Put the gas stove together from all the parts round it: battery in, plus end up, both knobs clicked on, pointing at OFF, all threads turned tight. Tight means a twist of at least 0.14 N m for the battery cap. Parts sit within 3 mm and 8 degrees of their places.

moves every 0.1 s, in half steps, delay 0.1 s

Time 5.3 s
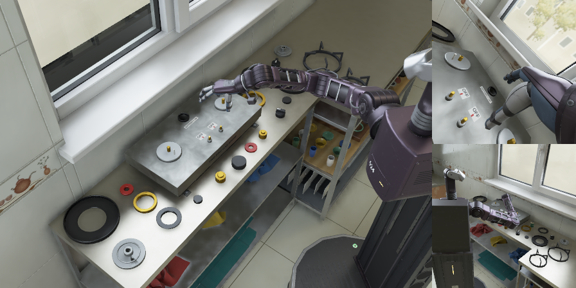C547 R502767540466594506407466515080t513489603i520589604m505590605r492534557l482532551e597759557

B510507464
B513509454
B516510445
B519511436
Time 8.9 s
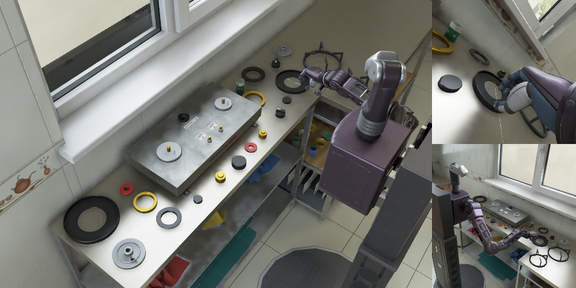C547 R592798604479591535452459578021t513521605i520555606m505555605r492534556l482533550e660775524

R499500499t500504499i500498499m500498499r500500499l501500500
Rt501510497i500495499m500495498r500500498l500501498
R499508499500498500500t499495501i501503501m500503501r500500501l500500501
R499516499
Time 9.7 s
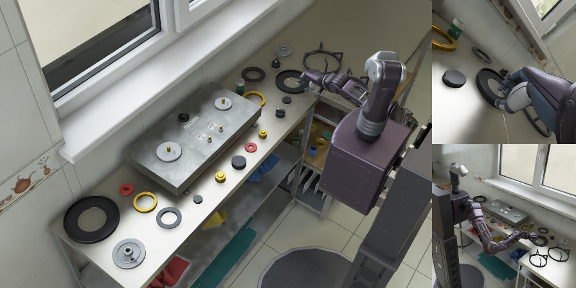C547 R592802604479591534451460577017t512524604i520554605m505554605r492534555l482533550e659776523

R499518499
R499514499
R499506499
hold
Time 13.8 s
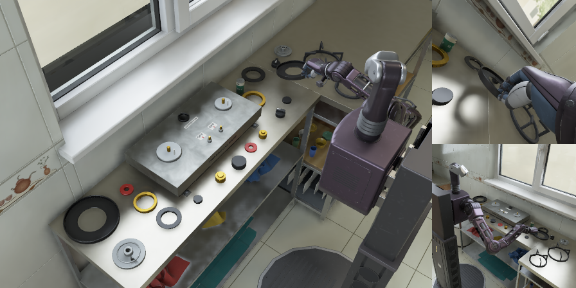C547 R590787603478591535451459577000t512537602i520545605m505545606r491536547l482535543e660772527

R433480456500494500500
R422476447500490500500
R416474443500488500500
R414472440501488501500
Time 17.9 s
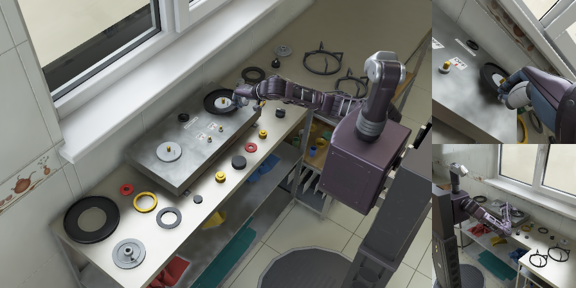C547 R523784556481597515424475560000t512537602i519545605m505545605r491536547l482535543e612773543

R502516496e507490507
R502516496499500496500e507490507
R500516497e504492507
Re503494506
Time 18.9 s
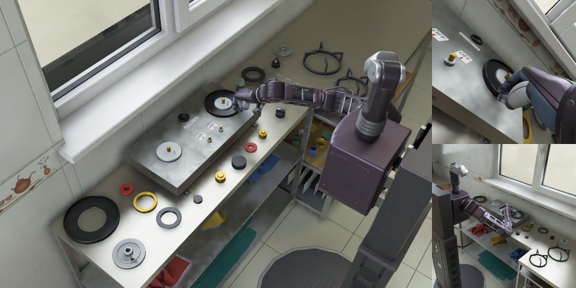C547 R523789556483598514423478560000t512536603i519544605m505544605r491536547l482535543e613771545

Rt500498500i501502500m500502500
Rt500496500i502503500m500504500e501490507
Rt500489500i501510499m500511499r500500501l500500501
R499496499t500474501i501520499m500524499r500500503l501498502
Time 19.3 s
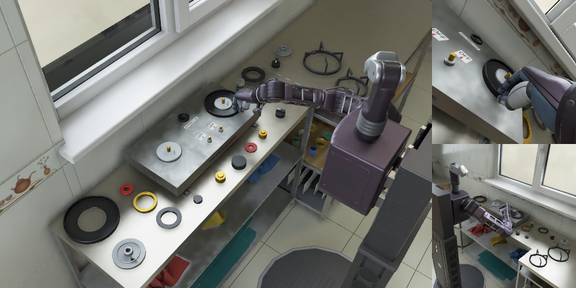C547 R524789556484598514423479560003t512532603i519548605m505548605r491536547l482535543e614769546

R499476499497502500500t500478501i501520500m500520500r500499503l500498504e496474517
R499450501497504500500t500486501i501513500m500512500r500498506l500499503e496450531
R502432523491512502500l500500502e495426542
R505430550486522502500r500500503l500501503e501418543
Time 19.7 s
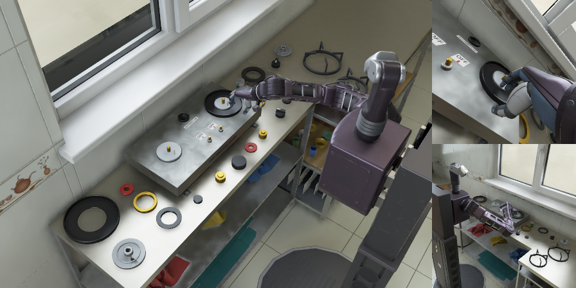C547 R523783557484598513424479562045t512510604i520568605m505568605r491534552l482533546e613761551

R509442584478532506500r500500502e509416537
R515462606475538509500l500500501e518424529
R527484616474542513500l500500501e530438521
R537502618475546514500r500500501e529466511
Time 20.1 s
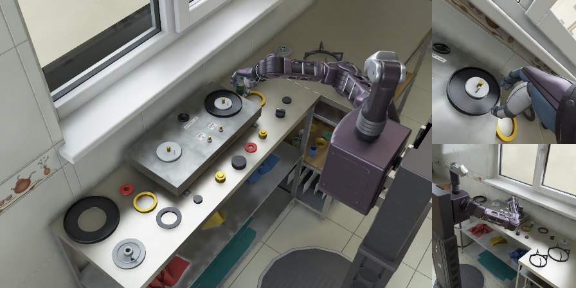C547 R526773574481598502441487580045t512510604i520568605m505568605r491534555l481534549e616746557

R532522616477546516500e515492502
R519540610478542517500
R500552592482534516500
R488556576487528512500l501499500
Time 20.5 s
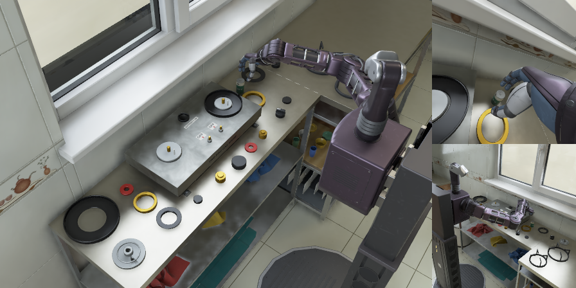C547 R531777594471595493465496594045t512510604i520568605m505568605r491534555l481534549e617745557

R483548547494518508500
R486540523498510504500
R491524505l500500501
Rl500500501
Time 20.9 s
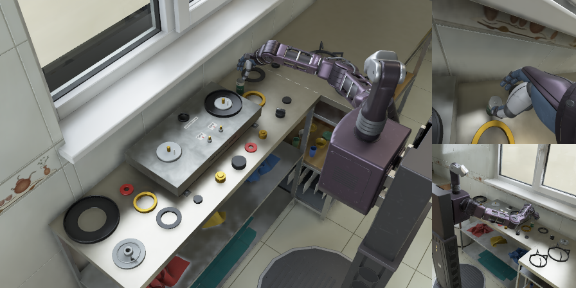C547 R528787606463593491479501598045t512510604i520568605m505568605r492534555l482533549e610750555

hold
hold
hold
hold
R497498494
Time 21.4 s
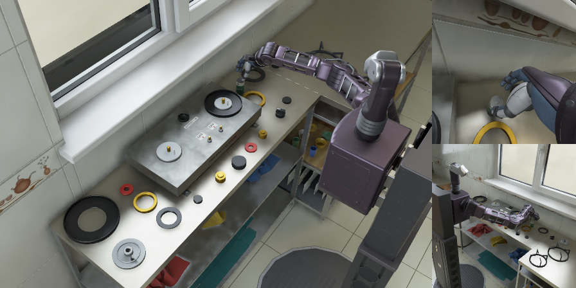C547 R528788606464593492479500598045t512510604i520568605m505568605r491534556l482533550e610750555

hold
hold
hold
R502506496
R502514496
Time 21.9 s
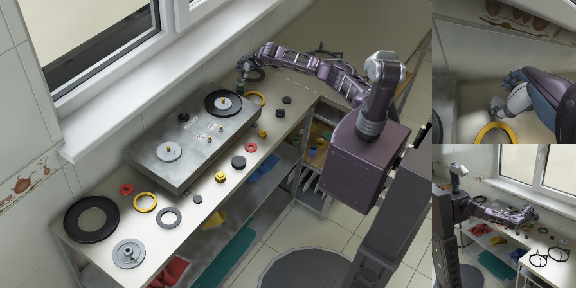C547 R527788606464593492479500598045t512510604i520568605m505568605r491534556l482533550e609750555

R501520499
R500520500
R500522497
R500520497
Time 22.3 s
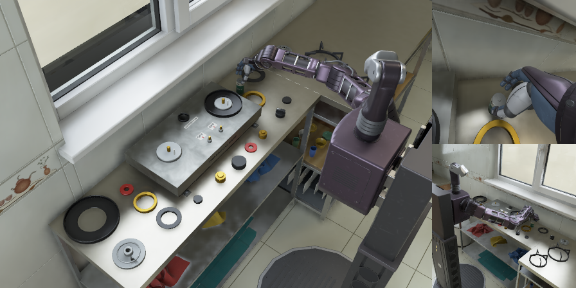C547 R527791606463593492479500598045t512510604i520568605m505568605r491534556l482533550e609751555

R500516497
R500510497
R500506497
hold
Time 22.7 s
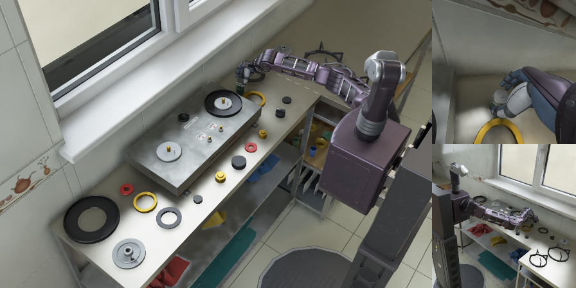C547 R527795605464593492479500598045t512510604i520568605m505568605r491534556l482533550e609753554

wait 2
Rt500505500i500495500m500495500
hold
Rt500505500m500495500
Rt500504500i500496500m500495500
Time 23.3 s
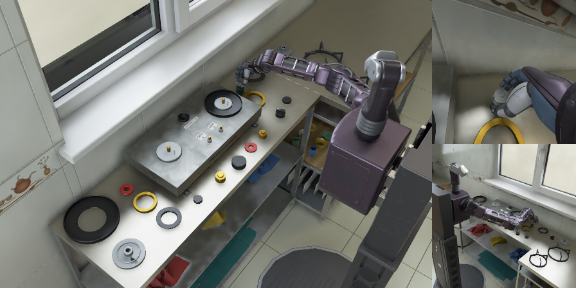C547 R527796605464593492479500598039t512513604i520565605m505565605r491534556l482533550e609753554

Rt500504500i500496500m500495500
Rt500504500i500496500m500495500
Rt500504500i500496500m500495500
Rt500499500i500496500m501500500
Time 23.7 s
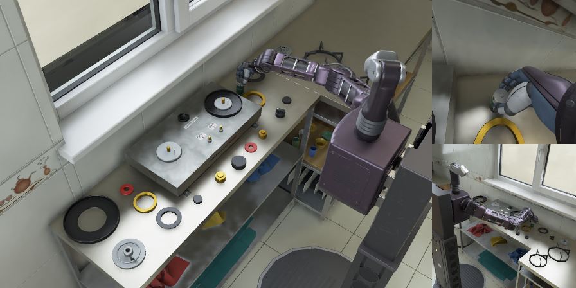C547 R527795605464593492479500598030t512517605i520560605m505560605r491534556l482533550e609753554

Ri500496501m500501500
Rt500502499i500501500m500499499
Rt501510498i499498499m500495498r500500499l500500499
Rt501515497i499495498m500492498r500500497l501500498
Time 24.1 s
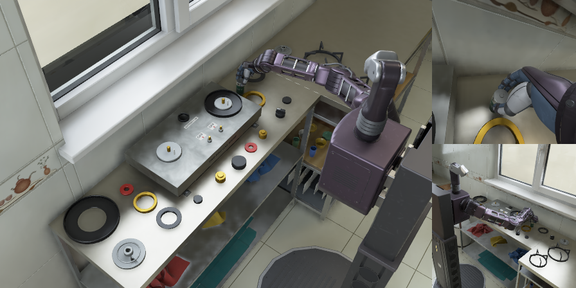C547 R527795605464593492479500598029t512516604i520558606m505559605r491534556l482533550e609753554

Rt501512498m500494499
Rt501513497m499493498l501500498
Ri499494499r500500498l501500498
Rt501514497m500492497r500500498
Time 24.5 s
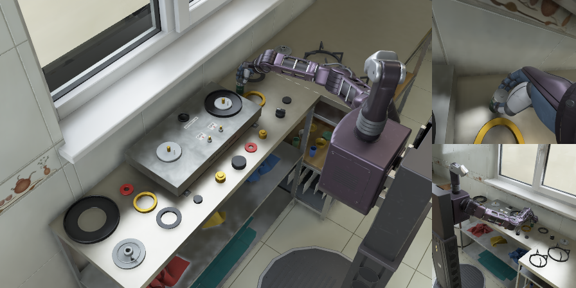C547 R527795605464593492479500598027t513519604i520558605m505558605r492534553l482533548e609753554

Rr500500498l500500498
Rt500514497i499493498r500500498l500500498
Rr500500498
Rt500515497r500500498l500500498
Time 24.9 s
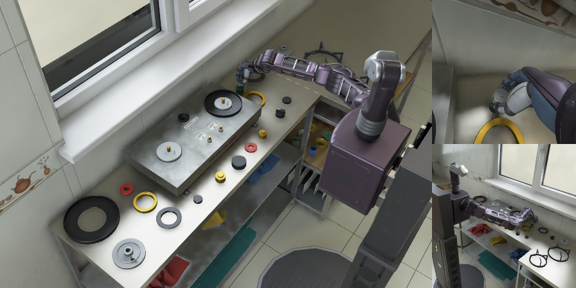C547 R527795605464593492479500598026t513518604i520557605m506558605r492534550l482533545e609753554

Rr500501498
Rt501516496l500501499
R501498499m499492497l500501499
Rt501517496r500501499
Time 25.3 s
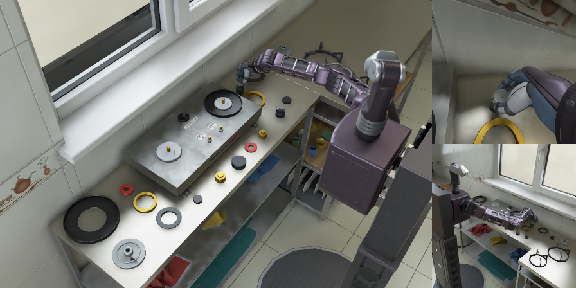C547 R527795605464593492479500598026t512519604i520557605m505558605r492535548l482534544e609753554

hold
R501498499i499493498m500491497l500501499
Rr500501499
Rt501518495
R500494497
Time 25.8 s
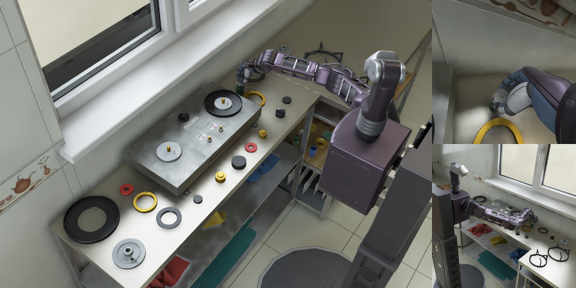C547 R528795606464593492479500598026t512519604i520557605m505558605r492536547l482535543e609753554

R497470494
R491442487501502501500
R475414469501504501500
R459402451500504500500
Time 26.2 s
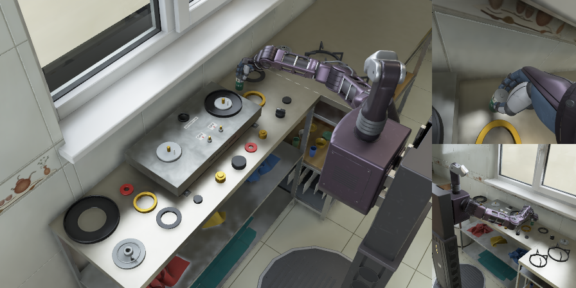C547 R526786603463593493481500598026t512519604i520557605m505558605r492536547l482535542e609750555

R444402435500506500500
R436412426500506500500e449466500
R429428416500506500500e445450501
R427442410500508500500e441434500
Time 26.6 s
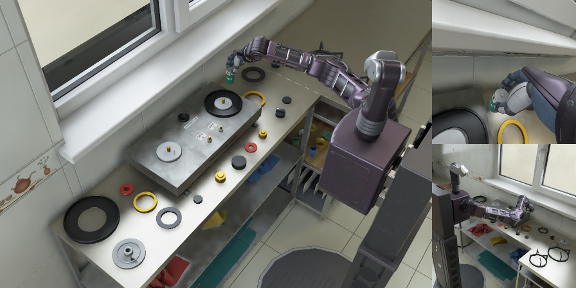C547 R515771592463593494484500599026t512519604i520557605m505558605r492536547l482535542e602746555

R424462401500508500500e437434493
R426482397500508500500e429438484
R425496393500508500500e422442473
R423500394500508500500e418442463
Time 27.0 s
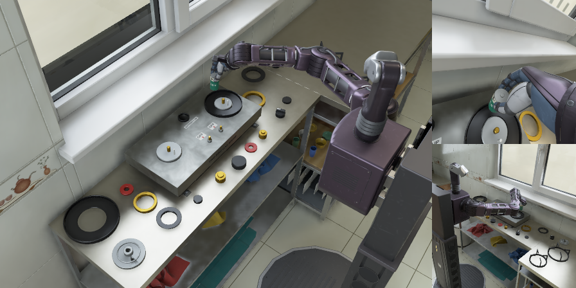C547 R500765573463593496490500599026t512519604i520557605m505558605r492536547l482535542e589734554

R423502397500506500500
R420504403500506500500
R419518419500506500500
R421530442
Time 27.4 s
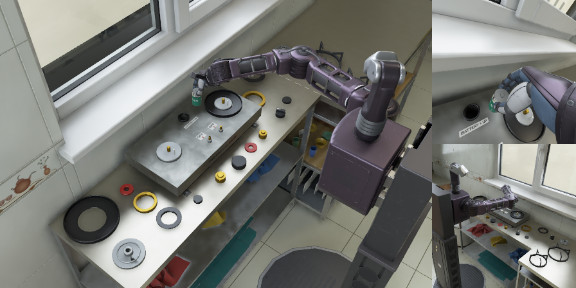C547 R484766553462593498495500600026t512519604i520557605m505558605r492536547l482535542e571726545

R442540469500502500500
R468538491
R490524504e484464485
Rt500518495m500490496
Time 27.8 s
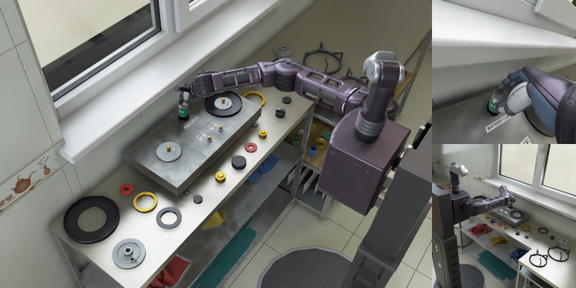C547 R473774548463593498496500600026t512519604i520557605m505558605r492536547l482535542e558728533

R503494503501502501500
R502500496
hold
R500498497499500499500
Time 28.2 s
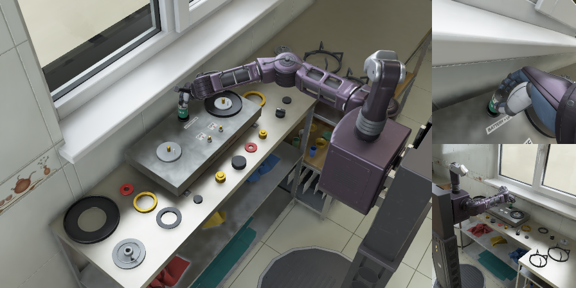C547 R473774549462593499497499600026t511519604i520557605m505558605r492536547l482535542e558724532

R500498494500500494500
R500502494
R500504494502500496500
R501506499
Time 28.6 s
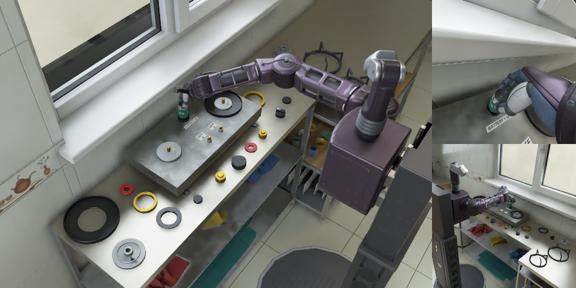C547 R473775548465594499497500600026t511519604i520557605m505558605r492536547l482535542e557724531

R501508499e497496497
R501510499
R500510497
R502510496
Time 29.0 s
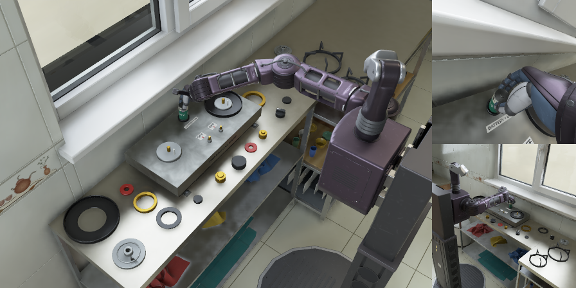C547 R473777548465594499497499600026t511519604i520557605m505558605r492536547l482535542e557724531

R502510496
R500510497
R500510497
R500510497
